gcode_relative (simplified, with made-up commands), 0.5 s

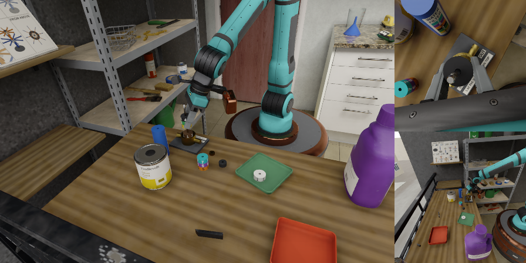R 604 -298 96, 22 -38 -90, -86 -51 0, 34. Camera 1254 -1 542, -76 -31 -57, -31 95 -9

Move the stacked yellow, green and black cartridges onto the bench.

G91 G1 X-0.6 Y0.1 Z61.1 A0.0 B0.0 C0.0 S24.1
